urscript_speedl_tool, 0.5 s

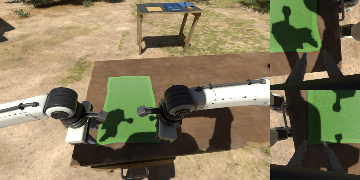R 97 483 186, -3 100 9, 16 -8 98, 46. L -174 486 177, 1 100 7, 8 7 -99, 46. Base. Head 0 49. Camera 1366, 0 75 66, 100 0 0

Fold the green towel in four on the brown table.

speedl(in_tool([-0.002, -0.014, 0.039, 0.05, -0.05, -0.32]), a=5) # right
rq_move(164) # right
speedl(in_tool([0.019, 0.009, 0.035, -0.03, -0.03, 0.11]), a=5) # left
rq_move(164) # left
set_base([0.000, 0.000, 0.000])
set_head([0.00, 0.00])
